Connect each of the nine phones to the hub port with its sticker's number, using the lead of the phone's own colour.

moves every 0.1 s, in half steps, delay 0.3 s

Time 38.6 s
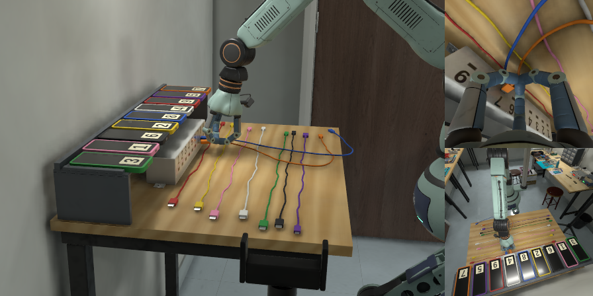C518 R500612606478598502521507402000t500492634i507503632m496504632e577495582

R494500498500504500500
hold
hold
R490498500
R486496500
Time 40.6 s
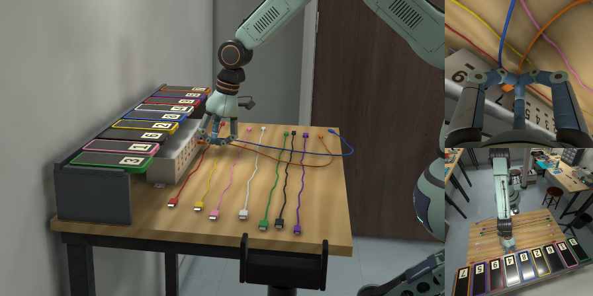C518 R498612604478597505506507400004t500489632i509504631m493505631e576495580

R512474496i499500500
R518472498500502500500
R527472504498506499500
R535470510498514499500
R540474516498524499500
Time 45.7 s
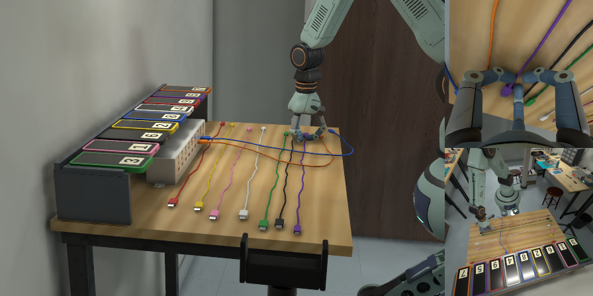C518 R563619638501600506401500516015t500485632i513508632m486507633e595485596

Rt500504501i497498501
Rt500504501i497498501m504498500
Rt500504500i497498501m504497500
Rt500504500i497498501m504497500
R500506500t500505500i496497500m505497500
Rt500501500m505497499
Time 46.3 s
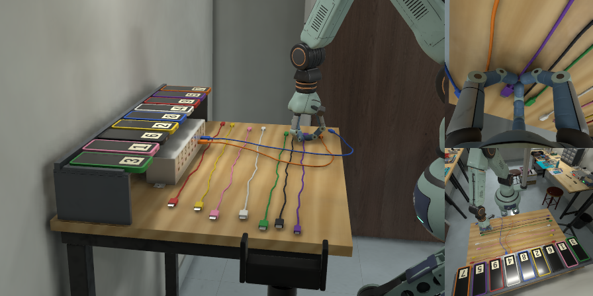C518 R563619638501600506401500516006t500489632i509506632m491506633e595485596

Rt500503497i496497497m505497496
Rt500510492i487492489m514492488
Rt500516488i480489482m520488481
Rt500517487i479488480m522488479
hold
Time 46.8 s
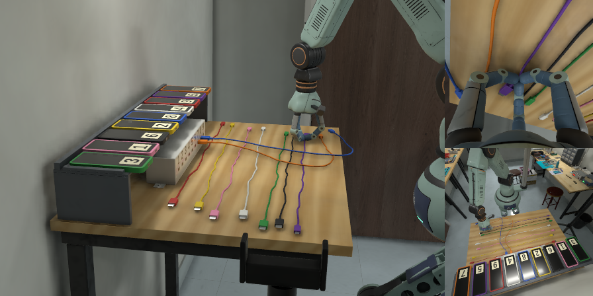C518 R563619638501600506401500516003t500491633i509505633m492504634e595485595

hold
hold
R500498500
R500492500
R500484500
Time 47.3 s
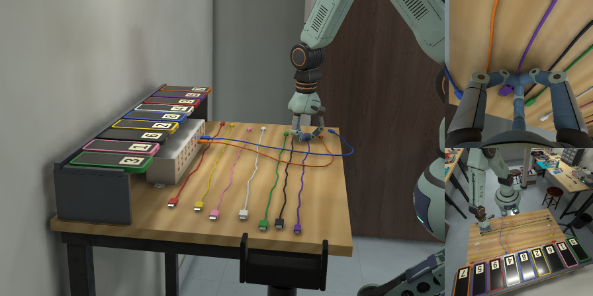C518 R563619638501600506401500516000t500494631i508503632m495504632e595485596

R501476498
R503472500t500512491i483491486m516490485
R502472501t500508494i488494491m511493490
R500482500t500506496i490495493m509494493
hold
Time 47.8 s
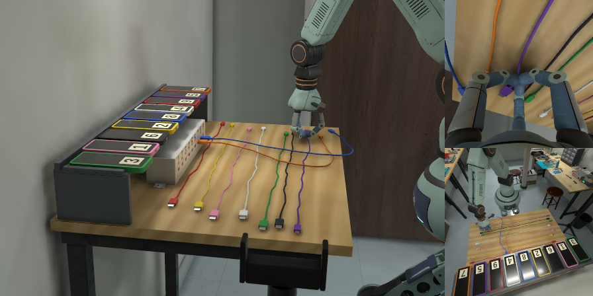C518 R563616638501600506401500516000t500494632i508503632m495504632e596484594

Rt500507495m510493492
hold
Rt500508494i488494491m510493491
Rm511493491
R499500502t500509494i487494490m511492490
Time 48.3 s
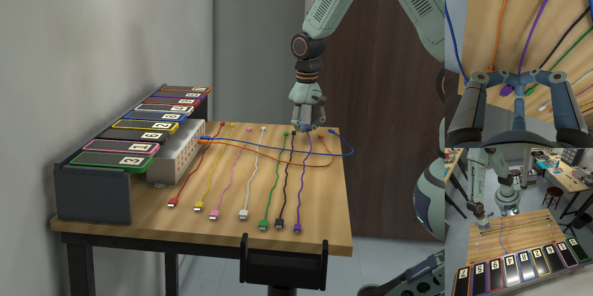C518 R563612638501600506401500516000t500493632i508504633m495504633e598482592

R492492501500496500500i487493490m512492490
R480484503500494500500t500509493i486493489m512492489
R472478502500484500500t500510493
R466476500500474500500i486493488m513491488
R463476496499466502500i485492488
R463478493499464502500t500511492m514491487
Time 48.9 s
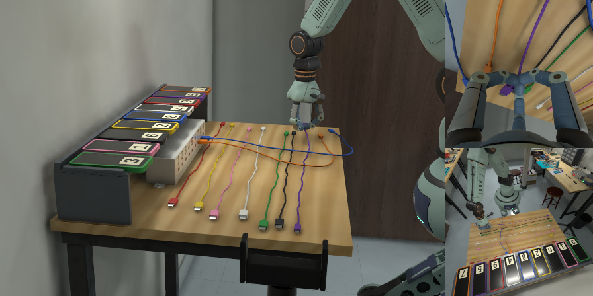C518 R561610638501600506401500513000t500493633i508504633m495504633e598481592

R463480491500464500500i484492487
R465484487500464500500m515490486
R466488486499464502500t500512491i484491486
R466490486499464502500i483491485m516489485
R467490484498464499500
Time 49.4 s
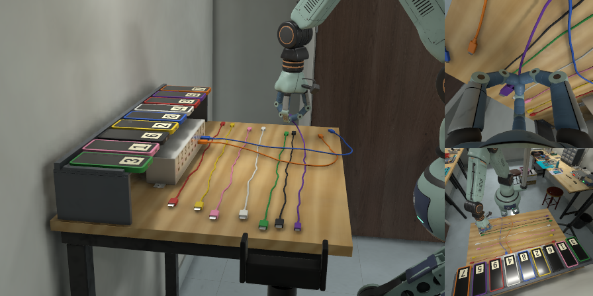C518 R551604637499600505401500483000t500493632i508504633m495504633e597481590

R467492481500462500500t500513490i482491484m516489484
R468494480499462502500m517489484
R471494479499464502500
R472494480499464502500t500514489i481490483m517488483
R473496479500464500500m518488483
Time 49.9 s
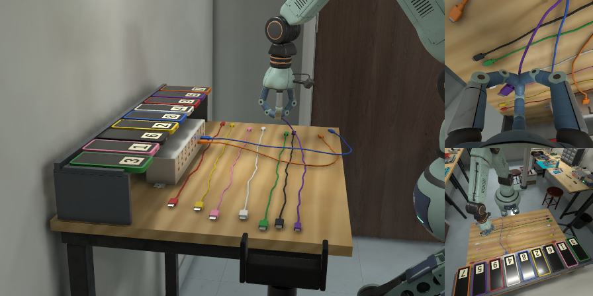C518 R542601632497600504414500450000t500493633i508504633m495505633e595482588

R473498476500464500500i481490482m518488482
R473498476499464502500t500515488
R474498474499462502500i480489481m519487481
R475500473500464500500
R478502472500464500500i479489480m520487480
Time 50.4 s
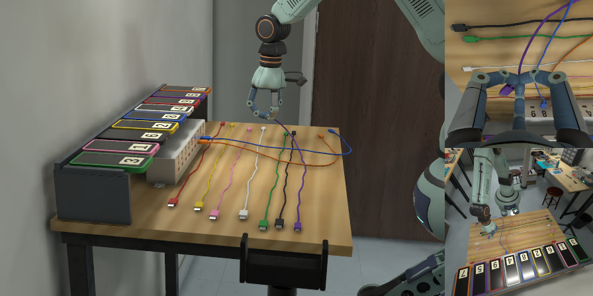C518 R534600626496600502436499423000t500493633i508504633m495505633e593483586

R478502472497464500500t500516487
R479504471497464500500i479489479m520487479
R479504468500464500500
R479504468500464500500
R480504466499464502500
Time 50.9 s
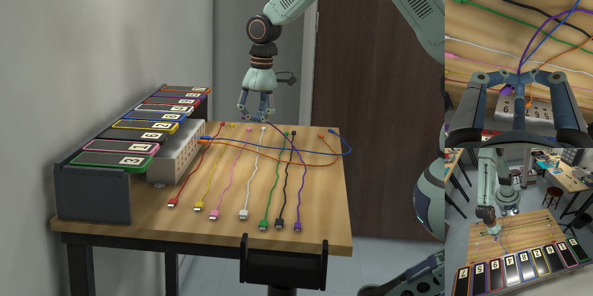C518 R527600619495600500467498406000t500493633i508504633m495505633e590484584

R481506465499464502500
R482508463499464502500
R480510462500464500500
R480510459500464500500
R473512454497470500500
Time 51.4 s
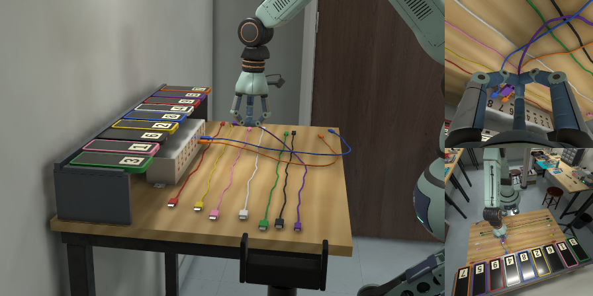C518 R522601609495600498502498400000t500493633i508504633m495505633e587485581

R467516450497476500500
R460522452500486500500
R456524459
R458524473
R465522487
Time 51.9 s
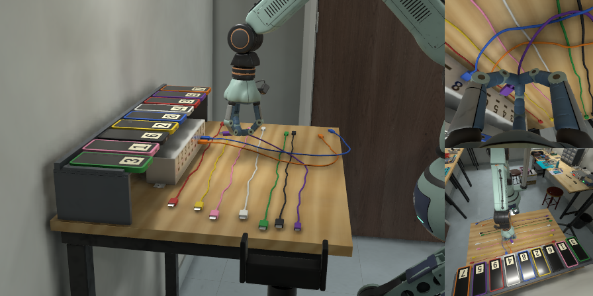C518 R515605597496600495531497405000t500493633i508504633m495505633e582488578

R472518498
R477514501
R486508502
R494504501
hold
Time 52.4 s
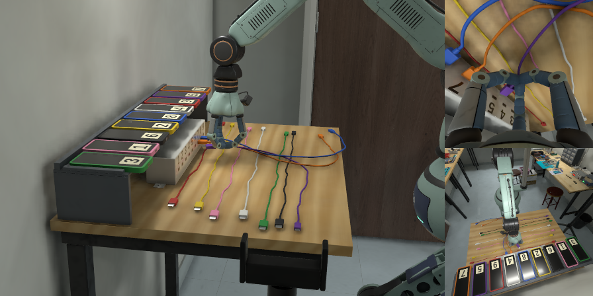C518 R505611591497600496533497406000t500493633i508504633m495505633e574496577

hold
R491500499496498499500
R483500496491496499500
R484502498
R490500500
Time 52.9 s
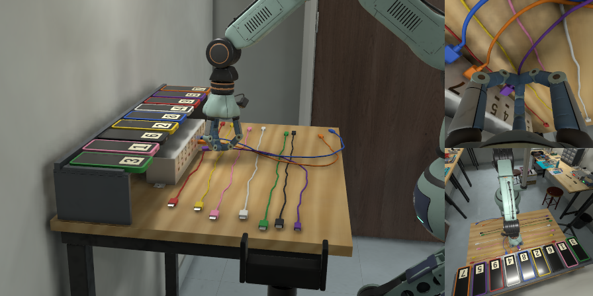C518 R503612591496600496533497406000t500493633i508504633m495505633e573498577

R494498501
R494500501
R493502503
R493500500
R496500495499508504500
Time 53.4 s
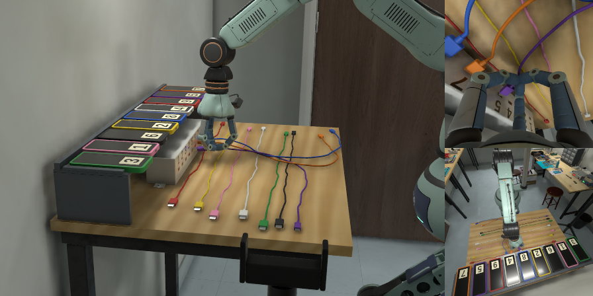C518 R499612591497600492535493406000t500493633i508504633m495505633e571500578

R498502489500516510500
R496502488500520510500
R495502487500520510500
R493502485499520512500
R492502487500518510500
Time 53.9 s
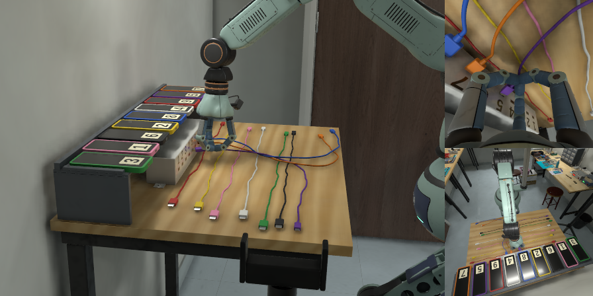C518 R498612590493599492529494405000t500493633i508504633m495505633e571500578

R493500493501512506500
R494500498500504503500m521486479
hold
hold
R490498503
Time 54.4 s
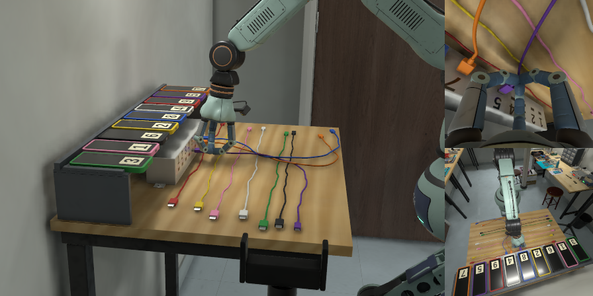C518 R498613586484599494514496401000t500493633i508504633m495505633e574497575

R486498502
R483498503
R482500505
R479498505i478488479
R478498504
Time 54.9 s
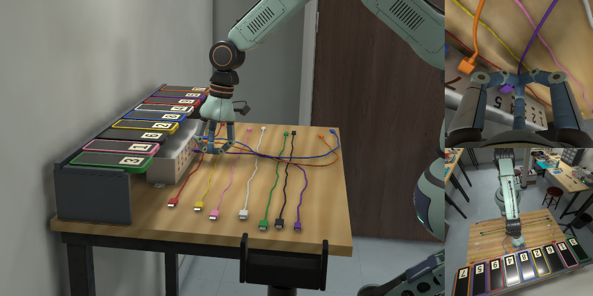C518 R497613586484598494514496401000t500494633i508504633m495505633e574497576

hold
hold
hold
R493498503t500514488i481489481m519487481
R499498502t500505494i490494490m509493490
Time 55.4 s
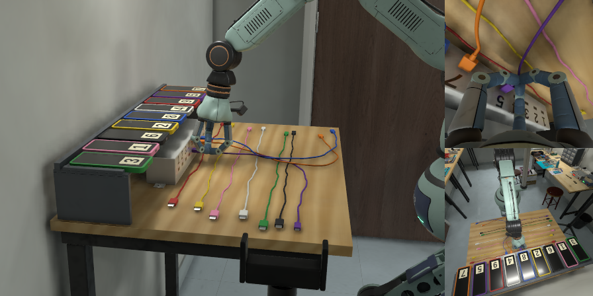C518 R495613587484599494514496401000t500494633i507504633m495505633e572498576

R500498500t500495499i501501498m497500498
R500498500t500491500i506504500m492503500
R502496501t500491500i506504500m491503500
R503494502t500494501i506504501
R504486501t500498500i503502500
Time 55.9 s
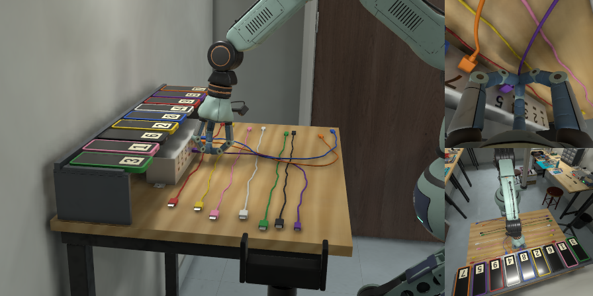C518 R496613586484598494514496401002t500491632i509504632m494505631e573497576

R507478500i501500500m499500500
R510474500t500501500i499500500
R514472498
R520470489500498500500i499500500
R522468479500494500500
